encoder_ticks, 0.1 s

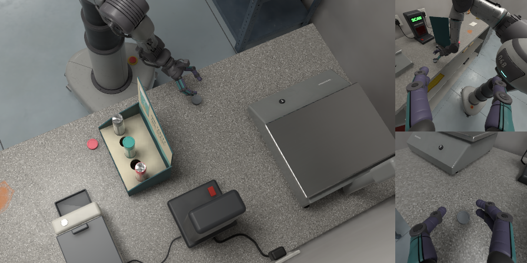R joints 115 23 5 114 -2 56 64, 418 -251 78, 84 -11 -53, -5 -99 13, 41, tips 0 -27 96, 8 26 97, -8 26 97. L joints 144 44 50 97 1 -67 14, 298 72 372, -18 -83 -53, -98 21 1, 83, tips 0 50 96, 8 -49 97, -8 -49 97. Torso joints 431. Camera 487 -801 1239, -2 34 -94, 95 31 10
3358,2313,2108,3344,2021,2689,2778,41,0,-27,96,8,26,97,-8,26,97,3686,2545,2612,3147,2063,1283,2211,83,0,50,96,8,-49,97,-8,-49,97,431

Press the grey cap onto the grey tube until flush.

3289,2295,2117,3301,2054,2701,2772,41,0,-27,96,8,26,97,-8,26,97,3686,2545,2612,3147,2063,1283,2211,83,0,50,96,8,-49,97,-8,-49,97,431
